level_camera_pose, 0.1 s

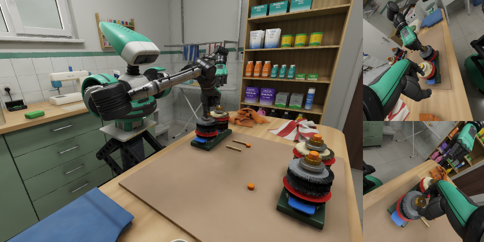R 105 244 751, 0 100 -1, 36 1 93, 15, tips 15 27 124, 15 70 125, 6 44 67, -10 40 60, -21 40 54. L 181 185 960, 0 100 0, 23 0 97, 28, tips 15 -17 124, 15 -76 125, 6 -44 74, -10 -41 66, -22 -39 60. Base. Camera 413, -1 35 94, 100 3 0
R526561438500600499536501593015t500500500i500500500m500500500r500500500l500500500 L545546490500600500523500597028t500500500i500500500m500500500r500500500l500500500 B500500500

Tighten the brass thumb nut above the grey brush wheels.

R527561438500600499575500566001t501515496i502485496m500500498r500501498l500501499
